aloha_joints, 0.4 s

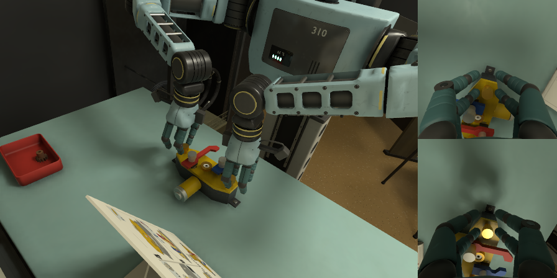R joints 97 41 -107 118 -94 80 61, 402 -136 76, 2 -8 -100, -96 -26 0, 25, tips 19 -21 131, 19 21 131, -19 21 131, -19 -21 131. L joints 106 21 -116 108 -81 71 97, 394 56 76, -2 8 -100, 97 26 0, 26, tips 19 21 131, 19 -21 131, -19 -21 131, -19 22 131. Torso joints 703. Base. Camera 796 229 524, -65 -45 -62, -64 76 12
[1.852, 0.373, -2.026, 1.891, -1.410, 1.245, 1.688, 0.23, 0.019, 0.021, 0.131, 0.019, -0.021, 0.131, -0.019, -0.021, 0.131, -0.019, 0.022, 0.131, 1.685, 0.723, -1.870, 2.051, -1.642, 1.403, 1.061, 0.23, 0.019, -0.021, 0.131, 0.019, 0.021, 0.131, -0.019, 0.021, 0.131, -0.019, -0.021, 0.131, 0.703, 0.000, 0.000, 0.000]

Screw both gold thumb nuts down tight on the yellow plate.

[1.858, 0.370, -2.034, 1.890, -1.365, 1.226, 2.134, 0.11, 0.019, 0.014, 0.131, 0.019, -0.016, 0.131, -0.019, -0.016, 0.131, -0.019, 0.015, 0.131, 1.687, 0.722, -1.874, 2.054, -1.677, 1.374, 0.610, 0.13, 0.019, -0.015, 0.131, 0.019, 0.016, 0.131, -0.019, 0.016, 0.131, -0.019, -0.016, 0.131, 0.704, 0.000, 0.000, 0.000]
